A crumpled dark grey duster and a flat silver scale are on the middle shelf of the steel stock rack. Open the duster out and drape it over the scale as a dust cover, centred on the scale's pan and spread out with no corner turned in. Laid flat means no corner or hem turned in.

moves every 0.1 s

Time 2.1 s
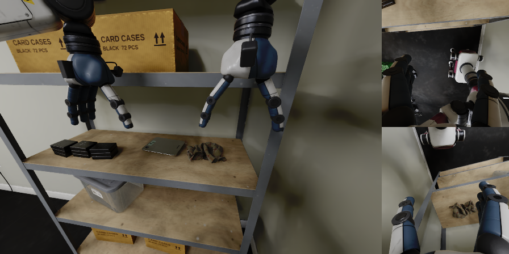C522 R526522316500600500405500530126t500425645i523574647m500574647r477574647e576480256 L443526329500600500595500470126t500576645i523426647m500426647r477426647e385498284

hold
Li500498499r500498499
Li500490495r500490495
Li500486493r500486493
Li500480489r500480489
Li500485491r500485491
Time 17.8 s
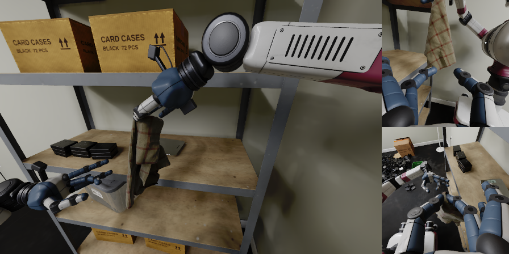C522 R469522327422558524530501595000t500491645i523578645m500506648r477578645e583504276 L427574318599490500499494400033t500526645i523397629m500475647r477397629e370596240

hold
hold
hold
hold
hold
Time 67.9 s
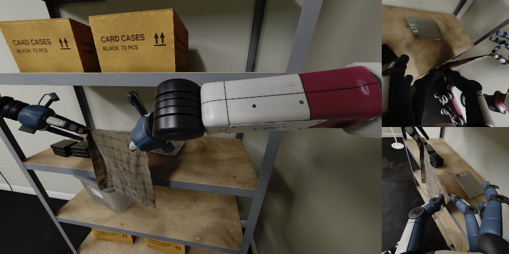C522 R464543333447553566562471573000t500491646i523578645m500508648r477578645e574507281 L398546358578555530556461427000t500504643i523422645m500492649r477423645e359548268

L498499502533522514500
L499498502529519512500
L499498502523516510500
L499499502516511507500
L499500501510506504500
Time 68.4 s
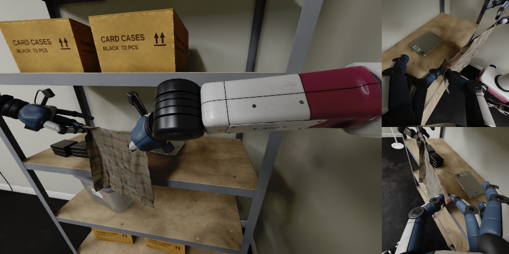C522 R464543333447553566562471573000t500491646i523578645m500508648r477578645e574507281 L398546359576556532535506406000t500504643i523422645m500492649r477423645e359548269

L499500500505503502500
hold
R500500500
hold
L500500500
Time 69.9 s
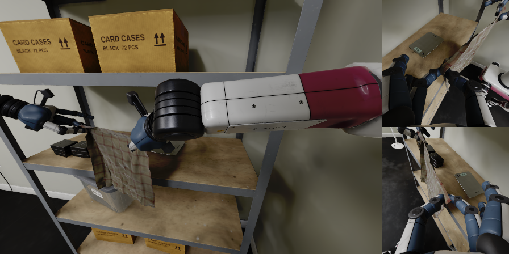C522 R464543333447553566562471573000t500491646i523578645m500508648r477578645e573507281 L398546359576556532533509406000t500504642i523422645m500492649r477423645e359548269

hold
hold
hold
hold
hold
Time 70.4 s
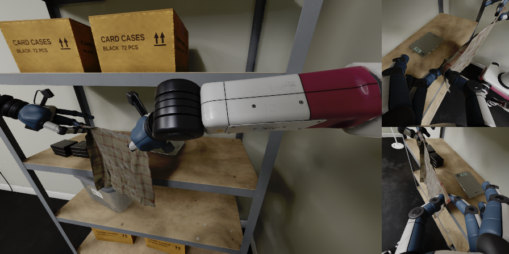C522 R464543333447553566562471573000t500491646i523578645m500508648r477578645e573507281 L398546359576556532533509406000t500504642i523422645m500492649r477423645e359548269

hold
hold
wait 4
R500499500e501501501 L500499500e500503501
Re501503502 Le501507503
R500499499e501506503 L500498500e502511505
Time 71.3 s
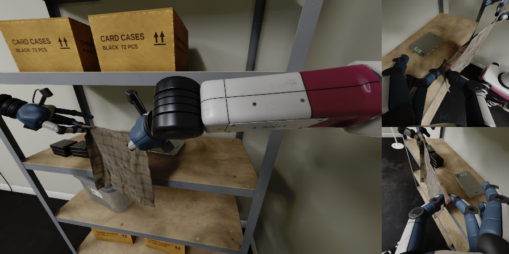C522 R464542333447553566562471573000t500491646i523578645m500508648r477578645e573507281 L397545358576556532533509406000t500504642i523422645m500492649r477423645e359549269

Re501508504 Le502513507
R500498499501500500500e501509505 L499498499e503515509
Re501510506 Le503516510
Re501510507 Le503516511
Re501510507 Le504516511
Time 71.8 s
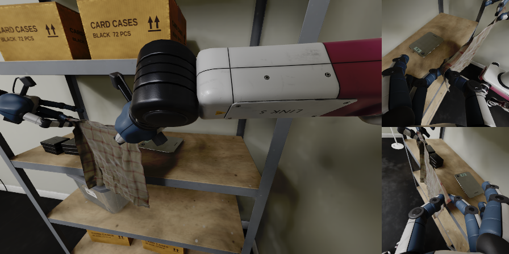C522 R462533325447553567562471573000t500491646i523578645m500508648r477578645e572503277 L395536351576556532533509406000t500504642i523422645m500492649r477423645e358548266

Re501511507 Le504516512
Re500511508 Le504516512
R500500500e500511508 L500500500e504515513
Re500512508 Le504515513
R500501500e500512508 L500500500e504515514
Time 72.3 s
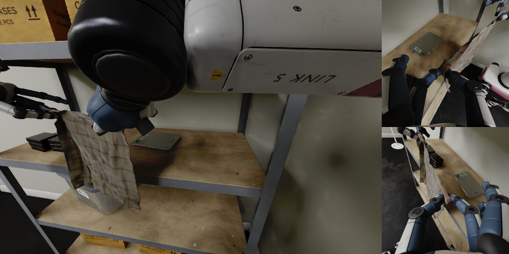C522 R459523317447553567562471573000t500491646i523578645m500508648r477578645e569499272 L392526342576556532533509406000t500504642i523422645m500492649r477423645e358546264

Re500512509 L500500501e505514515
R500501500e499512509 L500501501e505514515
Re500508506 L500501501e503509510
Le501505505
hold
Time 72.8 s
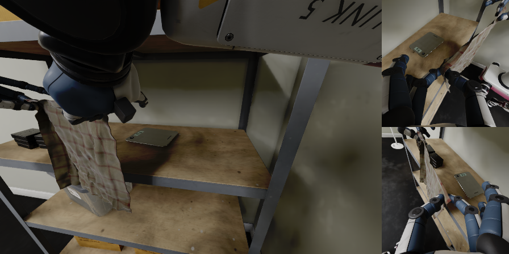C522 R457515310447552567562470573000t500491646i523578645m500508648r477578645e566496269 L390518335576556532533509406000t500504642i523422645m500492649r477423645e357544263

R501501500499500500500
R501502502
hold
hold
hold
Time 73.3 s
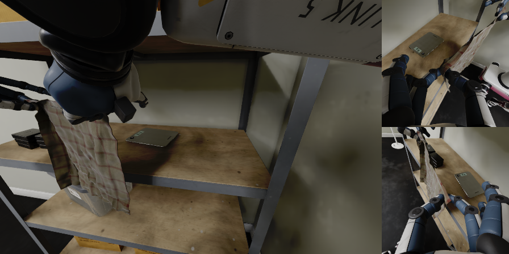C522 R457515310447553566562471573000t500491646i523578645m500508648r477578645e566496269 L390518335576556532533509406000t500504642i523422645m500492649r477423645e357544263

hold
hold
hold
hold
L500500500
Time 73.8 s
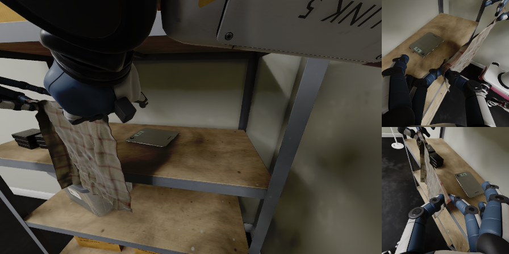C522 R457515310447553566562471573000t500491646i523578645m500508648r477578645e566496269 L390518335576556532533509406000t500504642i523422645m500492649r477423645e357544263

hold
hold
hold
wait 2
R502501504 L502502504501500500500
R504503509501501500500 L504503510503499501500
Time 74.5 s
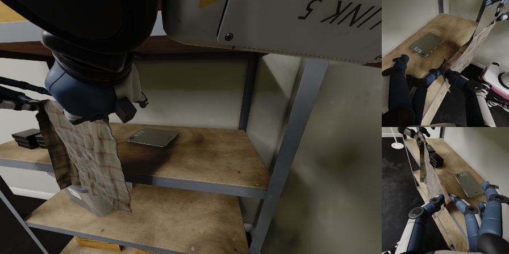C522 R457515310447553566562471573000t500491646i523578645m500508648r477578645e567497269 L391519336576556532533509406000t500504642i523422645m500492649r477423645e358544264

R507507517501503499500 L508505520505498502500
R509509524502505499500 L512507528508497502500
R511511530503506499500 L515510535510496503500
R513513533503506499500 L516511538511496503500
R513514534502506500500 L517511540511495503500
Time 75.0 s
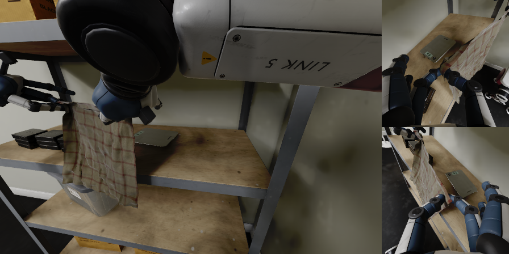C522 R462520324454551572567467566000t500491646i523578645m500508648r477578645e568500271 L397523351572554544537524410000t500504642i523422645m500492649r477423645e358544266

R513513534503506500500 L517511541511495503500
R513513534503506499500 L517511541512495503500
R513513535503506499500 L518512540512495504500
R514514535503507500500e498513508 L518512540511495505500
R515515535502507500500e499514508 L518513540509495505500
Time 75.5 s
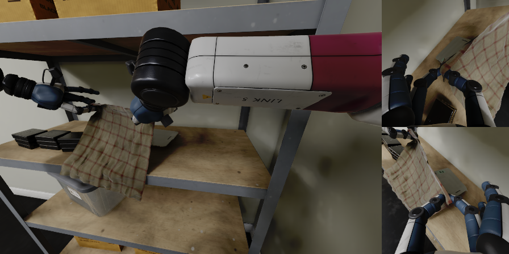C522 R469527341461548579573464558000t500491646i523578645m500508648r477578645e568505275 L405528371565549558541542419000t500504642i523422645m500492649r477423645e360542271

R515516535501507499500e497512507 L519514540508495506500
R516517536500507498500e495512507 L519515539507495508500
R517517536499507498500 L520515538505494509500
R518518536498507498500 L520517537504494510500
R517518535498507498500 L520518536503494510500
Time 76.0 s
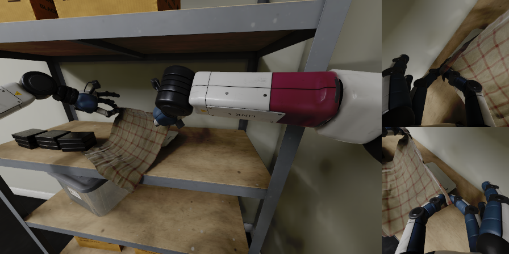C522 R479537362474550583580462547000t500491646i523578645m500508648r477578645e565512278 L416537393551550570541557429000t500504642i523422645m500492649r477423645e367539282

R516519534499506498500 L520518535502494510500
R517519533499506498500 L519518534501494509500
R517519532499505499500 L519517532500495507500
R516519531500504499500 L517517531500495506500
R515518530500504499500 L516518530500495506500e524500525
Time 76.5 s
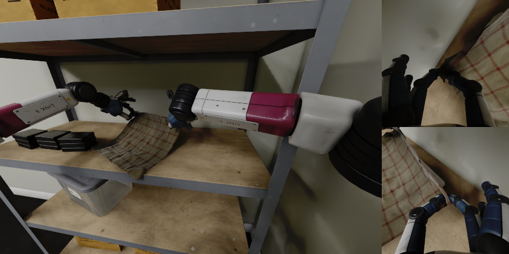C522 R488547380483552584583461541000t500492646i523578645m500508648r477578645e560519282 L425546411537556574538564433000t500504642i523422645m500492649r477423645e378535296

R514517528500503499500 L516518528500495505500e524501523
R513518526 L515517526500494504500
R512517524501502500500 L513515524500493503500
R512516522502502500500 L512515522500493502500
R510516519502500500500 L511515520500492500500
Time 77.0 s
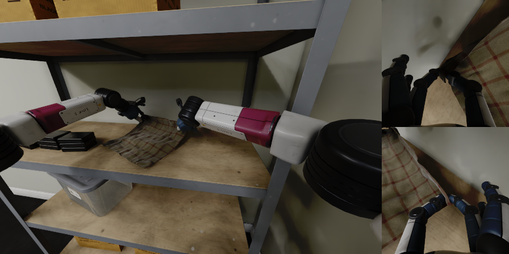C522 R494556393487552585584460537000t500492646i523578645m500508648r477578645e555528285 L433555425525559577541566437000t500504642i523422645m500493649r477423645e391535307

R510515517503499500500 L510515518500491499500
R509515516503500500500 L510514516501490498500
R508514515503499500500 L508513514501490498500
R506513512503499501500 L507511512501492498500
R505509509 L506508509501495499500
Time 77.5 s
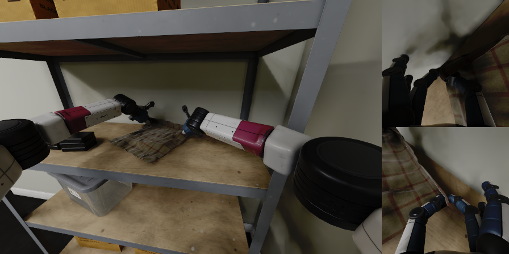C522 R499564402486548587584459537000t500492646i523578645m500508648r477578645e553535286 L437562433514558581552565445000t500504642i523422645m500492649r477423645e400535312

R502504505501500500500 L503504505500497500500
L500501501
hold
hold
hold
